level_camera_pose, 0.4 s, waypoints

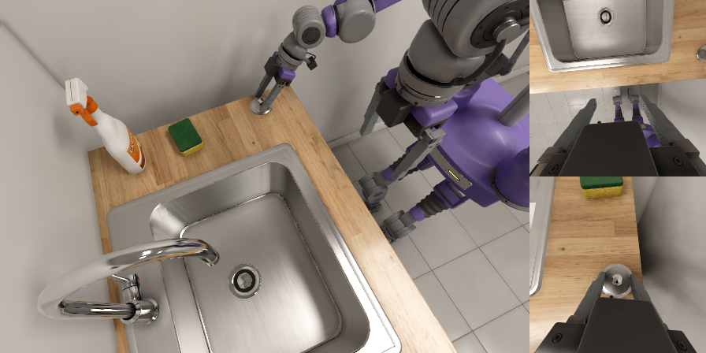R -33 626 560, -50 86 -14, -27 0 96, 45. L 174 386 237, 0 100 0, -39 0 92, 80. Camera 1560, -3 89 45, 100 4 0
R492657390450586486473500596045 L544597309500600500461500592080

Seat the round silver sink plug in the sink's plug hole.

R492657390450586486473500596005
